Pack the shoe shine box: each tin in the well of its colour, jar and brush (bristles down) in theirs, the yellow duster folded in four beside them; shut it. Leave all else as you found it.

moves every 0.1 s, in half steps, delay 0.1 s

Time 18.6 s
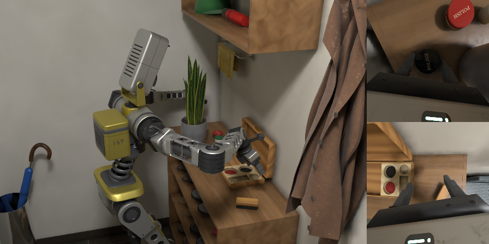C525 R575728624544587524547500412077e522671545 L521761802536593488468500405062e444698766

L485444499500504500500
L458434493500510500500
L427442491500516500500
L404466486498522501500
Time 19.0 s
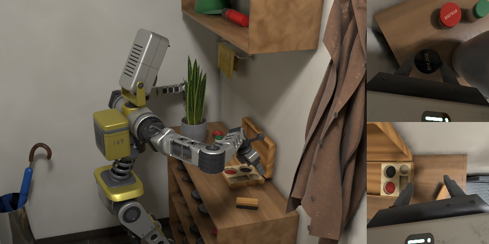C525 R575729624544587524547500412077e522671545 L515749801535593487463501407062e438694769

L394486479498524501500e394480513
L393492471498522501500
L400492456498518501500
L413494437498512501500
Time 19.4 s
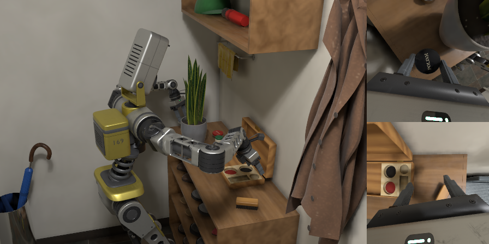C525 R575728624544587524547500412077e522671545 L493745796532593481449500414062e415690772

L429496421
L447496406500498500500
L465498398500490500500
L477500394498486501500
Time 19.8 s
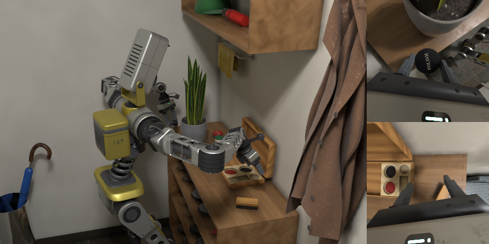C525 R575728624544587524547500412077e522671545 L479744778532593481448501415062e395682769

L487500393497484499500
L495500392497484499500
L506498392498482501500
L517498395498482501500
